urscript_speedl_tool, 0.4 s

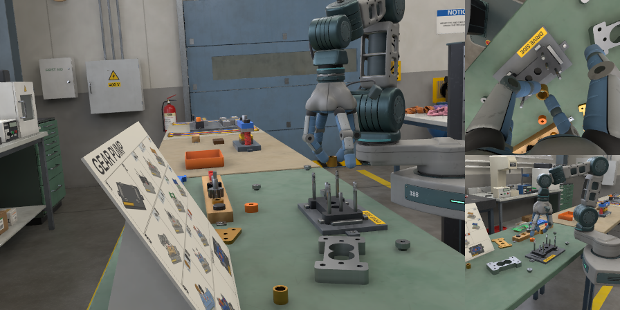R 209 174 1002, -1 100 -1, -99 -1 -17, 16, tips 0 -17 157, 98 0 155, 0 18 157, -98 0 155. Base. Camera 1177, -1 16 99, 100 6 0

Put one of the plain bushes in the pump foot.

speedl(in_tool([-0.090, -0.031, 0.160, 0.00, -0.02, 0.15]), a=5)
rq_move(254)
set_thumb([0.000, 0.000, 0.000])
set_index([0.000, 0.000, 0.000])
set_middle([0.000, 0.000, 0.000])
set_ring([0.000, 0.000, 0.000])
set_base([0.000, 0.000, 0.000])
